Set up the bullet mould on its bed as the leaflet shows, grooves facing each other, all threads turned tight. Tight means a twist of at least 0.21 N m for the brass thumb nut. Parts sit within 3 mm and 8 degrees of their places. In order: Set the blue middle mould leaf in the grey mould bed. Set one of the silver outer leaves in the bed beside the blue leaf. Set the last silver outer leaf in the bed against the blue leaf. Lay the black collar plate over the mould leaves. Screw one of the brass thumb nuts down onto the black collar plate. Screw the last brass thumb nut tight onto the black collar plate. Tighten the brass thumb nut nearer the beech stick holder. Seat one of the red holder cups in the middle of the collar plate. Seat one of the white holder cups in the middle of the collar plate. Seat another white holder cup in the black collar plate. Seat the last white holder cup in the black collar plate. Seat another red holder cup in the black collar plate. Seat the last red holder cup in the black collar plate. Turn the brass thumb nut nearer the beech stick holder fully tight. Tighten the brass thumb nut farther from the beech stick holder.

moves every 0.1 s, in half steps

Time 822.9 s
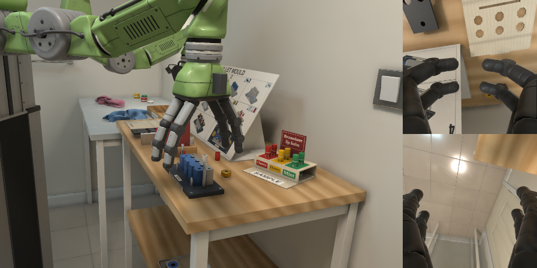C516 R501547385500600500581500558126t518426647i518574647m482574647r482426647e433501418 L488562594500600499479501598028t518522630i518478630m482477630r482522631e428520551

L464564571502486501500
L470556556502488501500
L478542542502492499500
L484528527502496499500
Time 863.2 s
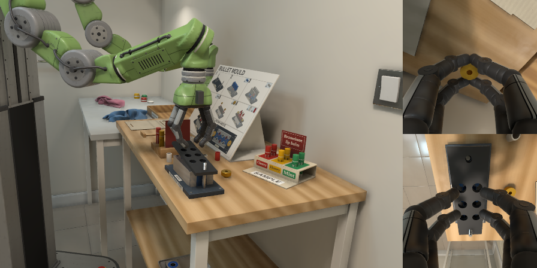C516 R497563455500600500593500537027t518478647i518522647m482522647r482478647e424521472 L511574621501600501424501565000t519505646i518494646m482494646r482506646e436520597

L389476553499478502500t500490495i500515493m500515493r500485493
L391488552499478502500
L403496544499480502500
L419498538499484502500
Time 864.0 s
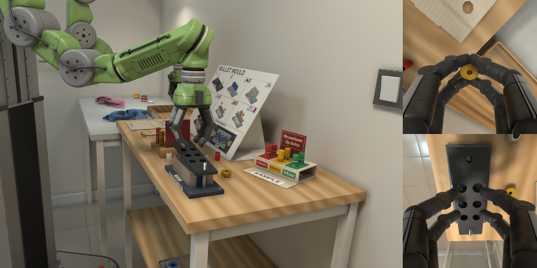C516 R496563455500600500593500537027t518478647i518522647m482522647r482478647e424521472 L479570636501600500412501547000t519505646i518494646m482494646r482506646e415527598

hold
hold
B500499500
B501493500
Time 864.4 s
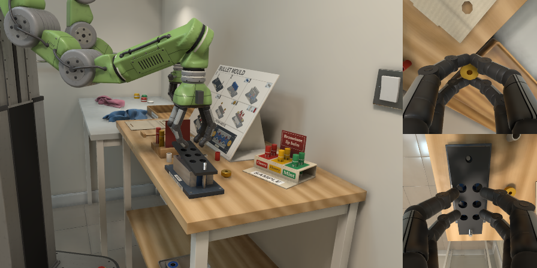C516 R497563455500600500593500537027t518478647i518522647m482522647r482478647e424521472 L479570636500600500412500547000t519505646i518494646m482494646r482506646e415527598

B502483500
B504472501
B505462501
B506454500
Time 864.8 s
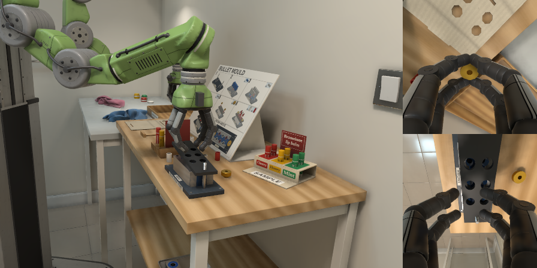C516 R497562445500600500593500537027t518478647i518522647m482522647r482478647e424521461 L479571626500600500411500547000t519505646i518494646m482494646r482506646e415527586

B507447500
B508442500
B509439501
B509438501
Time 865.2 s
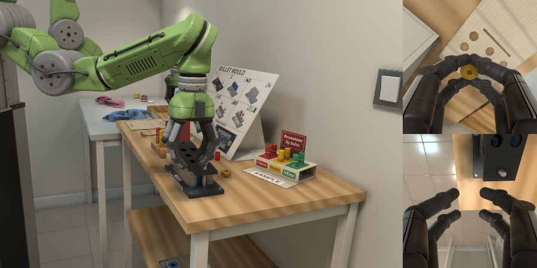C516 R497563416500600500593500537027t518478647i518522647m482522647r482478647e424521436 L479570597500600500411500546000t519505646i518494646m482494646r482506646e415527562

B508438500
B508440500
B508443500
B507448501
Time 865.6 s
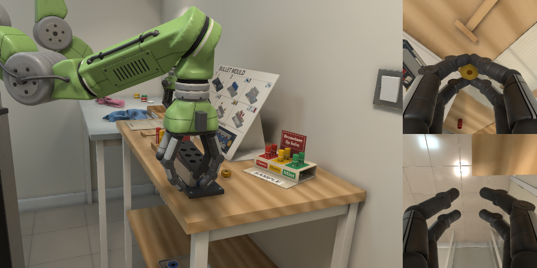C516 R497563389500600501593500537027t518478647i518522647m482522647r482478647e424521410 L479570571500600501411500546000t519505646i518494646m482494646r482506646e415527536

B506455500
L499500504 B505463500
B504472500
B502482501
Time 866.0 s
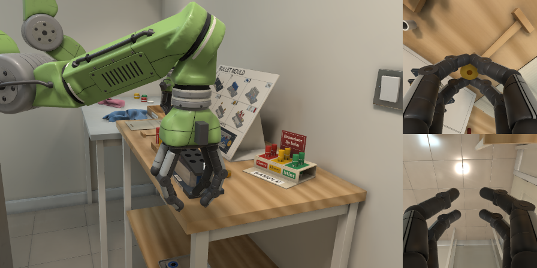C516 R497563374500600501593500538027t518478647i518522647m482522647r482478647e424521393 L479570555500600501411500546000t519505646i518494646m482494646r482506646e415527519

hold
hold
hold
hold
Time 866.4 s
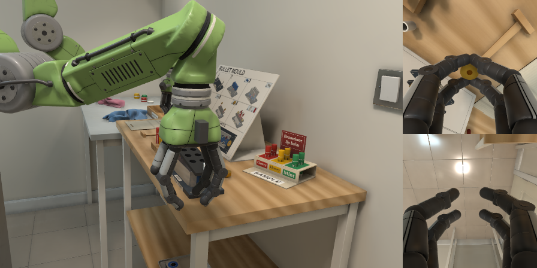C516 R497563375500600500593500538027t518478647i518522647m482522647r482478647e424521392 L478570556500600500411500546000t519505646i518494646m482494646r482506646e414527517

hold
hold
L501490480500498500500
L505484466500494500500
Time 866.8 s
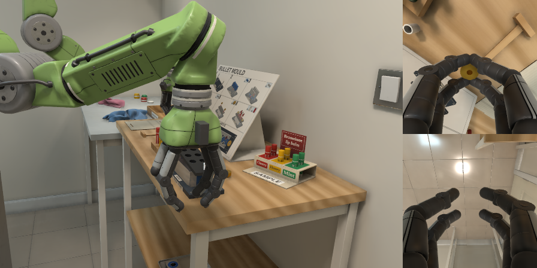C516 R497563374500600500593500538027t518478647i518522647m482522647r482478647e424521391 L479570555500600500411500546000t519505646i518494646m482494646r482506646e414527517

L511476445500488500500
L515468421500482500500
Re502500501 L521462402500480500500e500480469
L523458394500478500500
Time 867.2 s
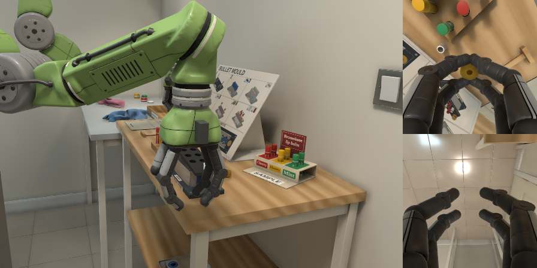C516 R497563375500600500593500538027t518478647i518522647m482522647r482478647e424521391 L483562536500600501406500533000t519505646i518494646m482494646r482506646e414525511

L522456388498476499500
L520458387498476499500
L517460386498478499500
L512466387498478499500
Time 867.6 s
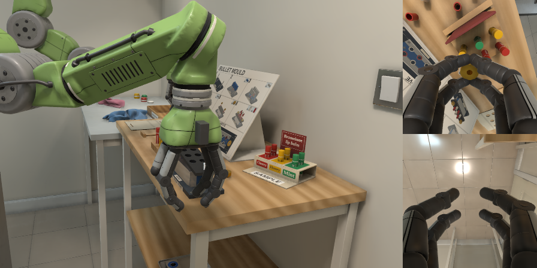C516 R497563374500600500593500538027t518478647i518522647m482522647r482478647e424521391 L487555514500600501402500518000t519505646i518494646m482494646r482506646e415520505

L508480394498478499500
L506492404498480499500
L503504420498484499500
L501512434498486499500
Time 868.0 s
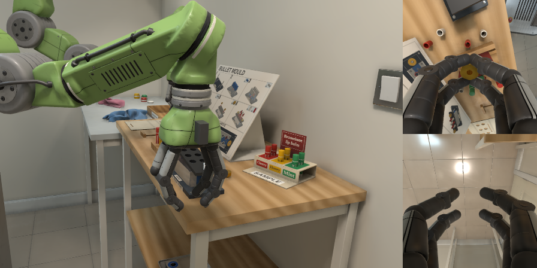C516 R497563374500600500593500538027t518478647i518522647m482522647r482478647e424521391 L489553493500600501400500503000t519505646i518494646m482494646r482506646e417518499

L503524437498486499500
L501536434498486499500
L500538440498488499500
L501532451500490500500
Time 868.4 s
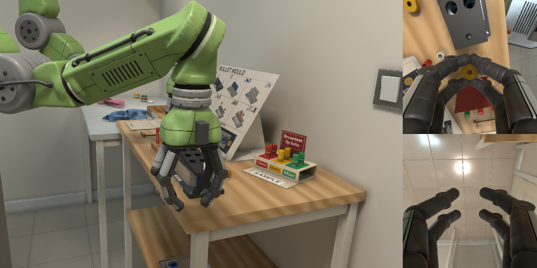C516 R497563374500600500593500538027t518478647i518522647m482522647r482478647e424521391 L490561478500600501400500492000t519505646i518494646m482494646r482506646e419524494

L501524467500494500500
L498516483
L497506495
hold
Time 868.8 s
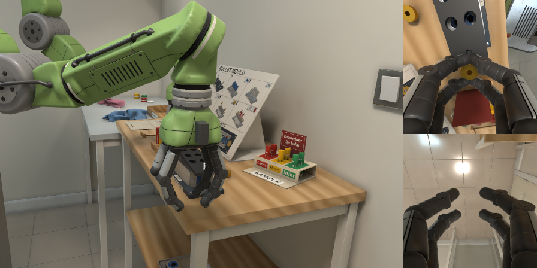C516 R497563374500600500593500538027t518478647i518522647m482522647r482478647e424521391 L490564474500600501400500490000t519505646i518494646m482494646r482506646e419527493

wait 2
Le489466503
Le489466503
L499500502
hold
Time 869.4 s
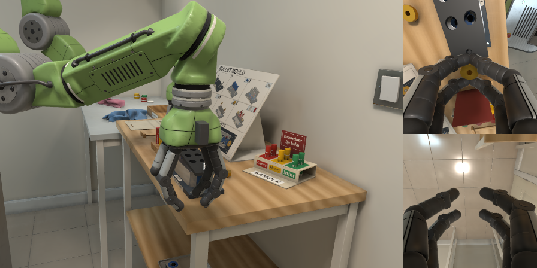C516 R497563374500600500593500538027t518478647i518522647m482522647r482478647e424521391 L490564475500600501400500490000t519505646i518494646m482494646r482506646e419527493

Le489466503
hold
hold
R497498518t500495500i500505500m500506500r500495500 L498484508500496500500
R497496541502500501500t500489500i500511500m500511500r500489500 L497470520500494500500
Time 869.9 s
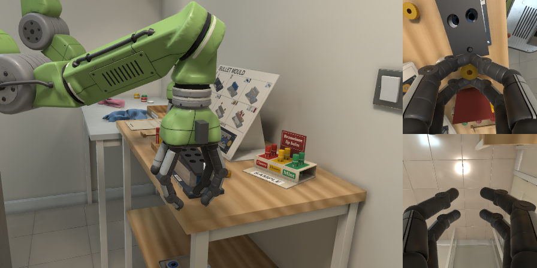C516 R497563377500600501593500538032t518476647i518524647m482524647r482476647e424521392 L490562476500600501401500489000t519505646i518494646m482494646r482506646e420527493

R497494572t500484500i500516500m500516500r500485500 L500458546498488499500
R496492598504500501500t500484500i500516500m500516500r500484500 L500456575500480500500
R496492619503500503500 L500458598500474500500
R496492628505500504500 L501466610500470500500
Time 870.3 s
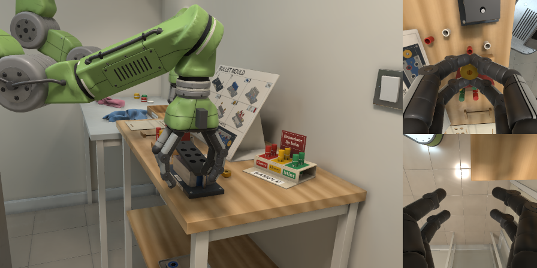C516 R496562395499600502593500538064t518459647i518539647m482539647r482461647e423522400 L490554489500600500403500476000t519505646i518494646m482494646r482506646e419520498

R498492628505500504500i500503500e506500524 L503482604500472500500e492448531
R498492628505500504500e512496547 L502496592502474501500e493456525
R496490628506500502500e513492549 L501508571502478499500e499486520
R495492625506500502500e513492549 L501518556502484499500
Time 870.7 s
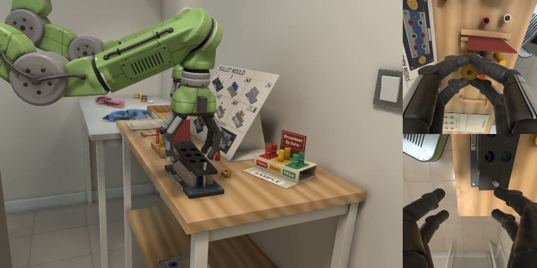C516 R496560424496600505593501538068t518458647i518542647m482542647r482458647e425521410 L491553510500600500409500458000t519505646i518494646m482494646r482506646e418513504

R496494621506502502500e516486548 L500532546500488500500
R496496613506502502500 L499540541500488500500
R496502596506500502500 L498536531501492498500
R496506574 L499524518501494498500
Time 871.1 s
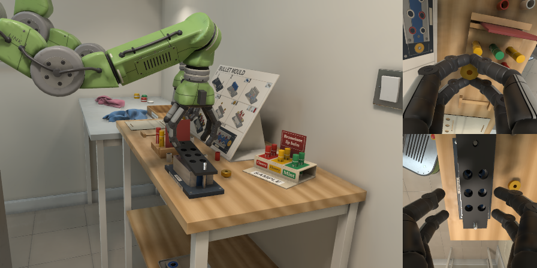C516 R496561450494599509593502537068t518458647i518542647m482542647r482458647e428518420 L492562519500600499414500450000t519505646i518494646m482494646r482506646e418517506

R497512543504500501500 L498510508
R497516518
R497512503
R496504499
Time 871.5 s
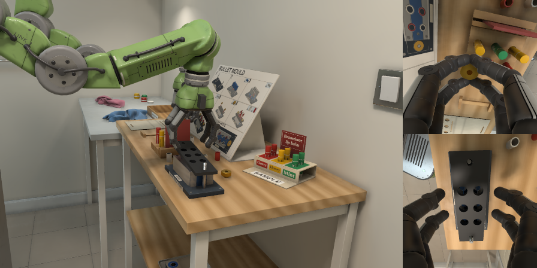C516 R496564455494599510593502537068t518458647i518542647m482542647r482458647e429518423 L492562520500600500414500449000t519505646i518494646m482494646r482506646e418518507

hold
hold
R499508496i500499500m500499500r500501500
R500518492t500504499i500494499m500494499r500506499
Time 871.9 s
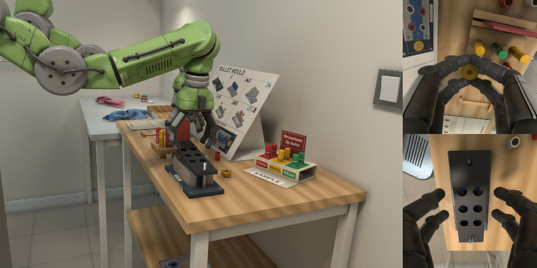C516 R496565455494599510593502537067t518458647i518542647m482541647r482459647e429518423 L492562520500600500414500449000t519505646i518494646m482494646r482506646e418518507

R500522492501500498500t500501500i500499500m500499500r500501500
R499520496t500505499i500493499m500493499r500507499
R497518497t500502500i500498500m500498500r500502500
R496516499t500505500i500495500m500495500r500505500
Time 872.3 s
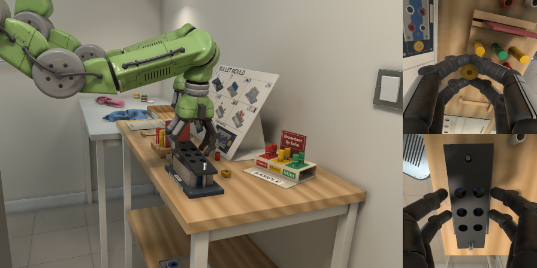C516 R497569454495599510593501537058t518462646i518536646m482536646r482464646e428520422 L492562520500600500414500449000t519505646i518494646m482494646r482506646e418518507

Rt500505501i500495501m500496501r500504501
Rt500505500m500495500r500505500
Rt500502500i500499500m500499500r500501500
Rt500511497i500484496m500484496r500516496
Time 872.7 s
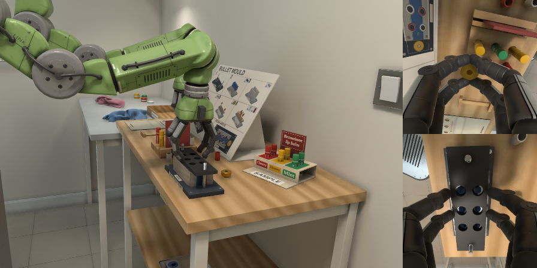C516 R497570454495599510593501537049t518467647i518532647m482532646r482468646e428520422 L492562520500600500414500449000t519505646i518494646m482494646r482506646e418518507

Rt500502500i500499500m500499500r500501500
Rt500506499i500491498m500492499r500508499
Rt500496501i500506501m500503501r500498501
hold
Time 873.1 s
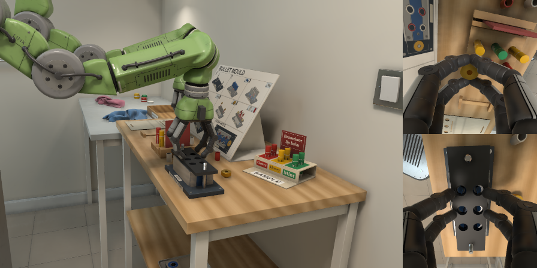C516 R497570454495599510593501537039t518471646i518526645m482529646r482471646e428520422 L492562520500600500414500449000t519505646i518494646m482494646r482506646e418518507

Ri500506501m500503501r500497501
Ri500503501
R497496497t500502500i500498500m500497500r500503500 L497496497
R497484495t500504500i500496500m500495500r500505500 L496484491502502501500
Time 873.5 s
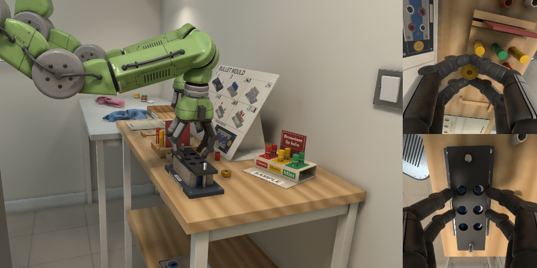C516 R497570454495599510593501537044t518470646i518530646m482530647r482470647e428520422 L492562520500600500414500449000t519505646i518494646m482494646r482506646e418518507

R494470490500502500500i500495500m500495500 L497468481502506501500
R490466470500508500500t500504500i500496500m500495500r500505500 L497454458500512500500
R482470443498514499500t500504500i500496500m500495500r500505500 L494452432500518500500
R474482412496520499500t500504500i500496500 L493466411500524500500
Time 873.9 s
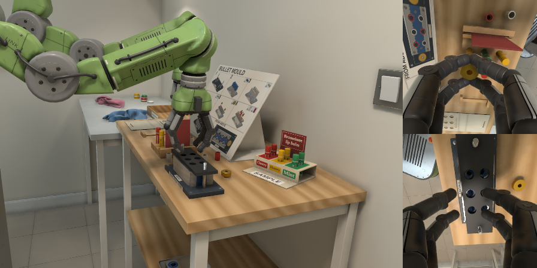C516 R494563446496599510595501530033t518475646i518525646m482524647r482476647e426521419 L491553509500600501409500458000t519505646i518494646m482494646r482506646e418514504

R469494386496526499500t500501500i500499500m500498500r500502500 L494482399500526500500
R468504375496530499500t500505499i500491498m500491498r500509498 L494498407500524500500
R468510375494532500500t500501500i500499500m500499500r500501500 L495508420498522499500e499502479
R467514377494530500500t500503499i500495499m500494498r500506498 L495524428498520499500e499510481
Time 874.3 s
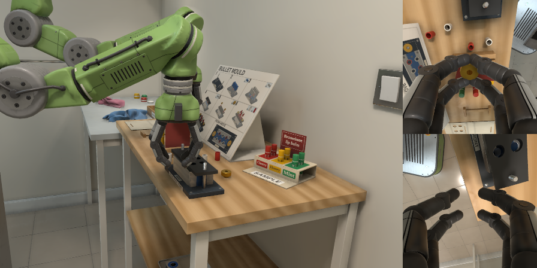C516 R488564419499600507600500508025t518478646i518520646m482519646r482481646e417527409 L491554490500600501403500475000t519505646i518494646m482494646r482506646e417514498

R467514379494530500500t500499501i500503501m500503501r500497501 L494536430500520500500
R467514377494530500500i500502501 L495540436500518500500
R467514377494530500500t500499501 L496532445498514499500
R467514379493530502500 L497524464498510499500
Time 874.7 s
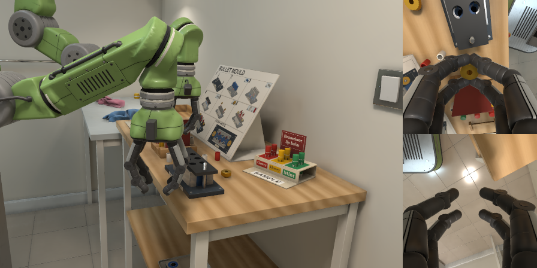C516 R482567396501600504599500488028t518478647i518521646m482521647r482479647e409530400 L490561478500600501401500486000t519505646i518494646m482494646r482506646e417518494

R469514386493528502500r500499500 L497516481498506499500
R473512401496524501500 L498508493
R478508421496520501500
R484504444496514501500
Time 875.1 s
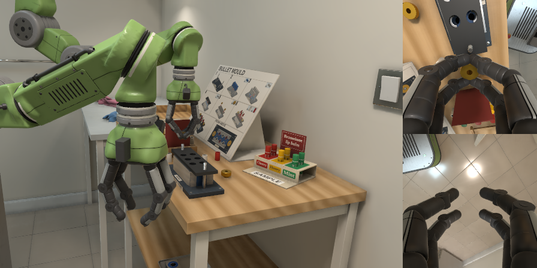C516 R476570373500600501595500469028t518478647i518522647m482522647r482478647e405532394 L490564475500600500401500489000t519505646i518494646m482494646r482506646e417519494

R491502466496510501500
R494500484
hold
hold
hold
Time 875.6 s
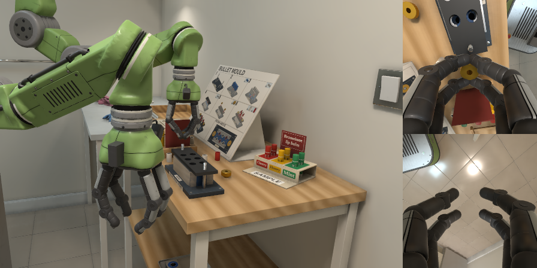C516 R475570369500600500594500466028t518478647i518522647m482522647r482478647e405532393 L490564475500600500401500489000t519505646i518494646m482494646r482506646e417519494

hold
hold
R499498504
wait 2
R498498501
hold
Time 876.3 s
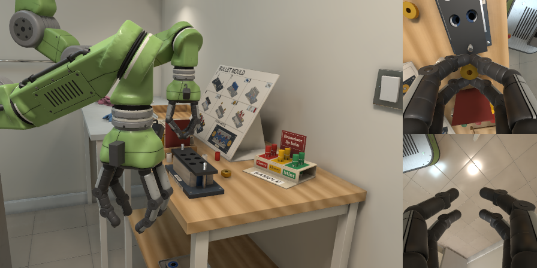C516 R475570370500600500594500466028t518478647i518522647m482522647r482478647e405532393 L490564475500600500401500489000t519505646i518494646m482494646r482506646e417519494

Re506512500 L497498497e505510497
L498500485e508508494
L502502471
L502502469
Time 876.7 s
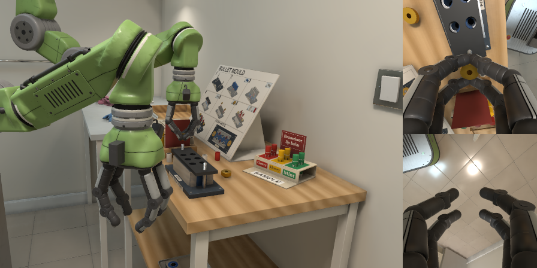C516 R475570370500600500594500466028t518478647i518522647m482522647r482478647e406533393 L490564472500600500401500489000t519505646i518494646m482494646r482506646e418520493

L500506477
L499504487
hold
L498498501
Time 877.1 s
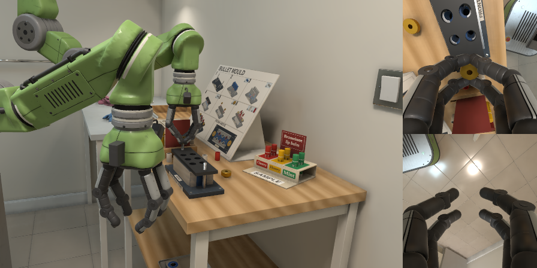C516 R475570370500600500594500466028t518478647i518522647m482522647r482478647e406533393 L490565469500600500401500489000t519505646i518494646m482494646r482506646e419521491

hold
hold
L498502501
L498508501
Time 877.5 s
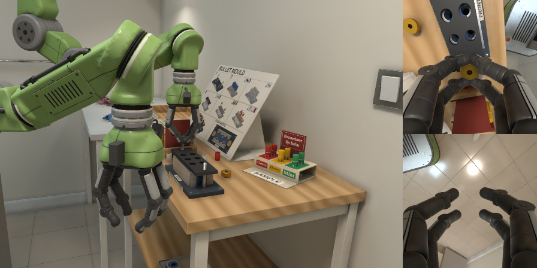C516 R475570370500600500594500466028t518478647i518522647m482522647r482478647e406533393 L490565469500600500401500489000t519505646i518494646m482494646r482506646e419521491

L499510502
L499510502
L498510501
L498508501
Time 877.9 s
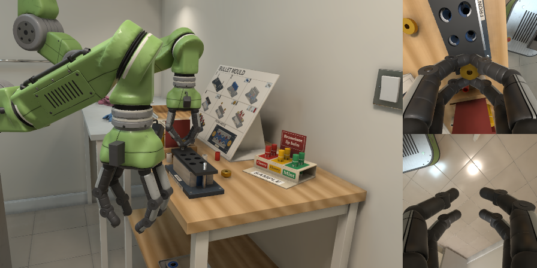C516 R475570370500600500594500466028t518478647i518522647m482522647r482478647e406533393 L491568469500600500401500489000t519505646i518494646m482494646r482506646e418522492

L498504501
hold
hold
hold
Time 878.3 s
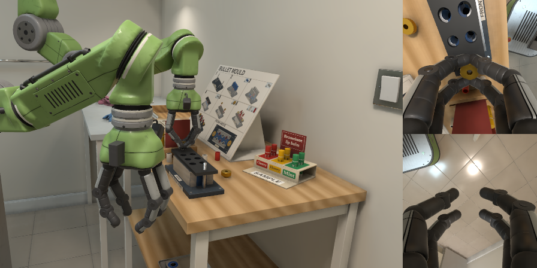C516 R475570370500600500594500466028t518478647i518522647m482522647r482478647e406533393 L490569469500600500401500489000t519505646i518494646m482494646r482506646e418522492

L498498501500550500500
L498500501500598500500
L498500501500614500500
L498500501500616500500
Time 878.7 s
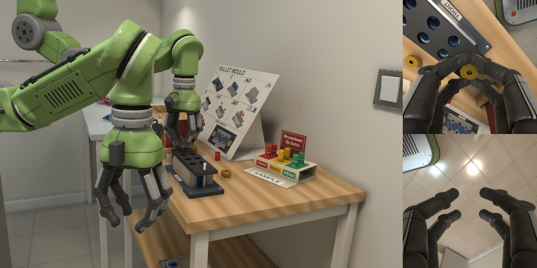C516 R475570370500600500594500466028t518478647i518522647m482522647r482478647e406533393 L490569469500600500416500554000t519505646i518494646m482495646r482506646e418520492

L499502502500618500500
Re502502499 L499502502500618500500e500478500
L498502501500618500500
L499502502500618500500
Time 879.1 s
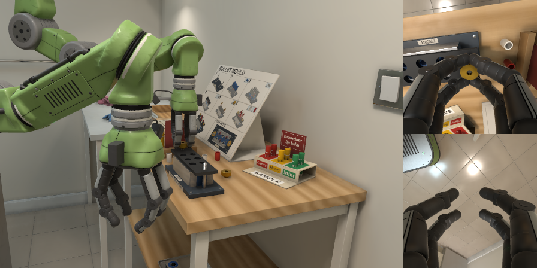C516 R475570370500600500594500466028t518478647i518522647m482522647r482478647e406534393 L491569469500600500488500599000t519505646i518494646m482495645r482506646e417516492

L499502502500616500500
L499502502501616498500
L499502502501618498500
L499502502502618501500
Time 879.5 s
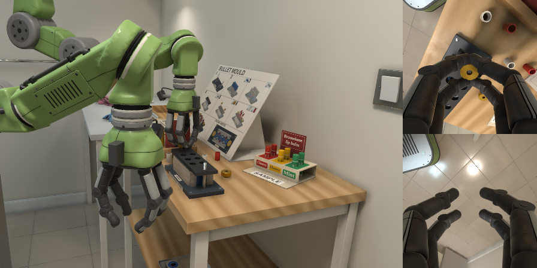C516 R475570370500600500594500466028t518478647i518522647m482522647r482478647e406534393 L491569469500600500560500580000t519505646i518494646m482495646r482506646e417513492

L500502500502618501500e502478499
L498502499500618500500
L498502501500616500500
L498502499500616500500
